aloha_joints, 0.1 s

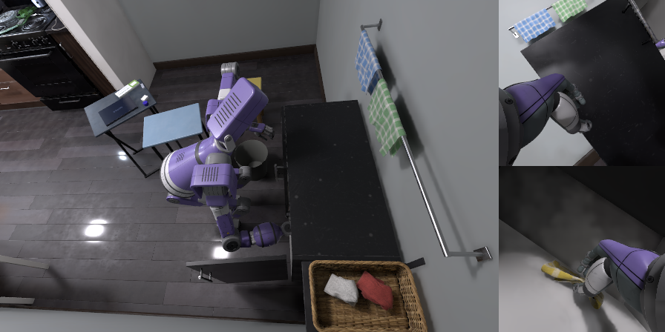R joints 44 33 -16 94 133 6 -101, 646 -239 477, 70 13 -70, 69 13 72, 25, tips 15 27 125, 21 66 125, 4 66 125, -13 67 122. L joints 31 106 -72 144 -88 -67 139, 350 268 578, 58 -18 -80, -76 24 -60, 36, tips 15 -21 124, 21 -72 125, 4 -72 125, -12 -73 122. Torso joints 104. Base. Camera 439 -645 1750, -15 52 -84, 99 4 -15
[0.533, 1.844, -1.250, 2.511, -1.527, -1.177, 2.433, 0.38, 0.015, -0.021, 0.124, 0.021, -0.072, 0.125, 0.004, -0.072, 0.125, -0.012, -0.073, 0.122, 0.771, 0.580, -0.287, 1.648, 2.316, 0.103, -1.758, 0.26, 0.015, 0.027, 0.125, 0.021, 0.066, 0.125, 0.004, 0.066, 0.125, -0.013, 0.067, 0.122, 0.104, 0.000, 0.000, 0.000]

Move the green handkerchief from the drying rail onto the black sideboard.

[0.533, 1.844, -1.250, 2.511, -1.528, -1.177, 2.433, 0.38, 0.015, -0.021, 0.124, 0.021, -0.072, 0.126, 0.004, -0.072, 0.125, -0.012, -0.073, 0.122, 0.736, 0.584, -0.268, 1.676, 2.306, 0.102, -1.752, 0.25, 0.015, 0.027, 0.125, 0.021, 0.066, 0.125, 0.004, 0.066, 0.125, -0.012, 0.067, 0.122, 0.104, 0.000, 0.000, 0.000]
